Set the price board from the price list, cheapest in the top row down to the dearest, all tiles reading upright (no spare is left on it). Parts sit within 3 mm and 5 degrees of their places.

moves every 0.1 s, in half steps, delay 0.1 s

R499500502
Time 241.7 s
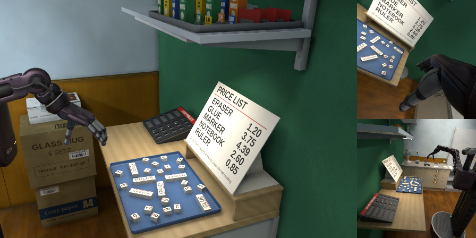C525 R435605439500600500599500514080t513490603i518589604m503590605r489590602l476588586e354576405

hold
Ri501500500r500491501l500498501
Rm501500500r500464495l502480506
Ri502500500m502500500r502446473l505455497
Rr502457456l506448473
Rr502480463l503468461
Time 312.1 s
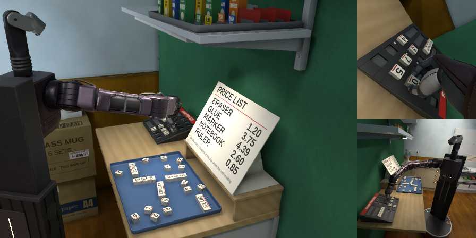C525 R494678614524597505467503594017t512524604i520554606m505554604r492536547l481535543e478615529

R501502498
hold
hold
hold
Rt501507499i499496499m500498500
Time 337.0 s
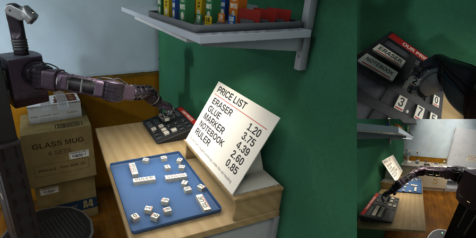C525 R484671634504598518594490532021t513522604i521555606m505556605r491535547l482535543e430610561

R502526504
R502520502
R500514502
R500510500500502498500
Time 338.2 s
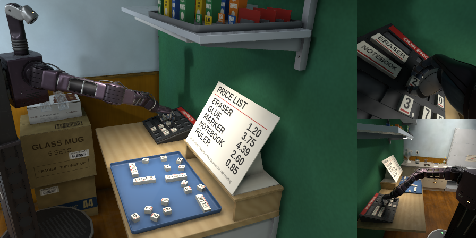C525 R486679635522597509593476529021t513521605i520555606m505556605r491535547l482535543e429616566

hold
Rt503515496m500495499r500501500
hold
Rt501508498i499496499m500498499
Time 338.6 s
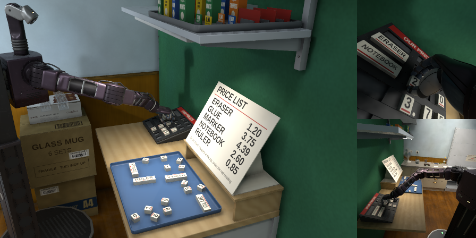C525 R486679635522597509593476529021t512521605i520555606m505556605r491535547l482535543e429616566

Rt499500500i500499500m500500499r500499500
Rt500497500i500502500m500502500
Rt500496500i500504500m500504500
Rt500496500
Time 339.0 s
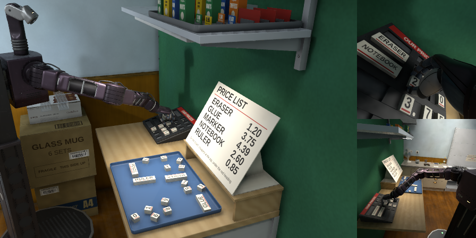C525 R486679635522597509593476529024t512520605i521556606m505557605r491535547l482535543e429616566

Rt500498500i500503500m500501500
hold
Ri500502500
R496488500
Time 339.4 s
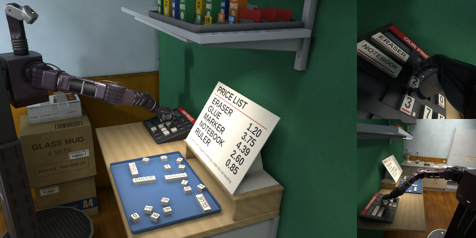C525 R486679635522597509593477529030t512517605i520560606m505560605r491535547l482535543e429616566

R492472498
R486454486500508500500i500502500m500501500r500500501l500500501
R483444464498522502500i500501500r500499503l500498502
R482450434498542506500t501504499i499496499m500499500r500499508l501497507
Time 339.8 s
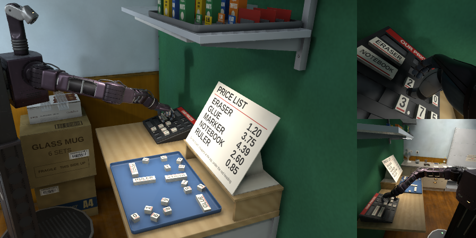C525 R484672632522597508595477523031t512517605i520562606m505560605r492535549l481535544e430613562

R484468402496560510500t501509499i499493499m500496500r500499505l501498505
R487484386498570512500t501503500i500497500m500499500r500500505l501499504
R491492390498570512500t500506499i500497499m500497499r500500501l500500501e497478468
R490496400500568510500t500497500i500502500m500501500r500500501l500500501e502458486
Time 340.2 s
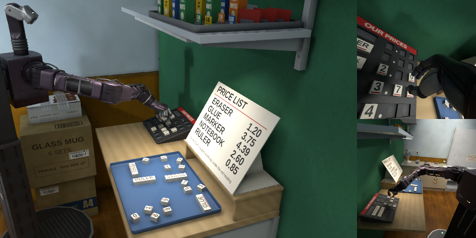C525 R482668612516599499597484482022t513523604i520557605m505558605r492534555l482533549e429609555

R492494398500572510500e506426498
R493492386502578512500t500496501
R497492372506584512500
R497498368508586510500e494442488
